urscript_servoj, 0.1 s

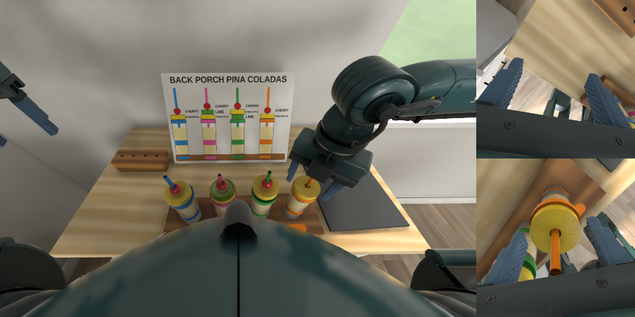R joints 111 49 -98 139 -75 86 -56, 285 -152 171, 0 -1 -100, -58 -81 0, 69. L joints 135 83 -108 112 -75 113 -125, 339 412 269, -1 0 -100, 42 -91 0, 71. Torso joints 428. Base. Head 0 50. Camera 106 0 471, 64 0 -77, 0 -100 0
servoj([1.9363, 0.8510, -1.7044, 2.4187, -1.3085, 1.4949, -0.9798]) # right
rq_move(96) # right
servoj([2.3582, 1.4550, -1.8923, 1.9485, -1.3056, 1.9708, -2.1739]) # left
rq_move(89) # left
set_torso([0.428])
set_base([0.000, 0.000, 0.0000])
set_head([0.0016, 0.8715])

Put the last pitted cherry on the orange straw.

servoj([1.9840, 0.8515, -1.6485, 2.3937, -1.2188, 1.5407, -1.0044]) # right
